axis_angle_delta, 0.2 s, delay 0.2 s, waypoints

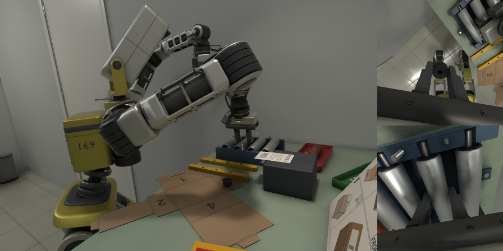R 469 -43 41, 16 13 -98, -64 77 0, 30. L 381 111 270, 0 0 -100, -24 -97 0, 26. Base. Camera 80 -738 301, 24 95 -21, 96 -26 -9

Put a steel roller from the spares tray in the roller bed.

right position: 0.0 0.0 0.0; rotation: -0.48 -0.38 -0.79 0.7; gripper: 4.0
left position: 0.0 0.0 0.0; rotation: 0.49 -0.18 -0.86 0.4; gripper: 2.2
base: 0.0 0.0 0.0
